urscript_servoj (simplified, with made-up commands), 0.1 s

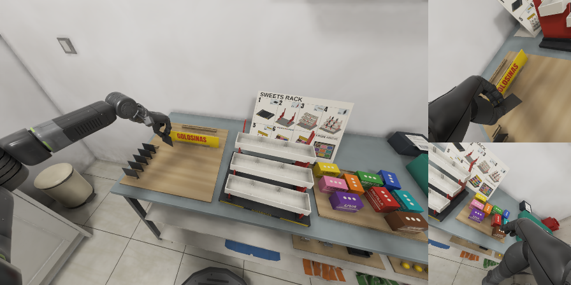R joints 104 138 -70 139 94 -80 19, 166 -478 291, 0 0 -100, 95 -30 0, 96, tips 15 -12 123, 21 106 124, 4 106 125, -13 107 122, -28 104 102. L joints 82 54 -82 85 83 -52 -1, 581 273 171, 4 3 -100, -85 53 -2, 0, tips 17 -42 123, 21 -56 123, 5 -55 121, -10 -40 66, -21 -39 59. Torso joints 315. Base. Camera 86 7 612, 73 7 -68, 9 -100 0
right: servoj([1.8135, 2.4059, -1.2229, 2.4283, 1.6342, -1.4010, 0.3269])
right: rq_move(0)
right: set_thumb([0.015, -0.012, 0.123])
right: set_index([0.021, 0.106, 0.124])
right: set_middle([0.004, 0.106, 0.125])
right: set_ring([-0.013, 0.107, 0.122])
right: set_little([-0.028, 0.104, 0.102])
left: servoj([1.4372, 0.9358, -1.4277, 1.4855, 1.4477, -0.9154, -0.0233])
left: rq_move(255)
left: set_thumb([0.017, -0.042, 0.123])
left: set_index([0.021, -0.056, 0.123])
left: set_middle([0.005, -0.055, 0.121])
left: set_ring([-0.010, -0.040, 0.066])
left: set_little([-0.021, -0.039, 0.059])
set_torso([0.315])
set_base([0.000, 0.000, 0.0000])

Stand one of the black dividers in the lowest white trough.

right: servoj([1.8132, 2.4051, -1.2192, 2.4271, 1.6366, -1.4028, 0.3269])
left: servoj([1.4466, 0.9035, -1.4307, 1.5892, 1.4666, -0.9315, -0.0509])
left: set_thumb([0.018, -0.055, 0.118])
left: set_index([0.020, -0.048, 0.120])
left: set_middle([0.005, -0.050, 0.119])
set_torso([0.314])
set_base([0.000, 0.000, 0.0003])
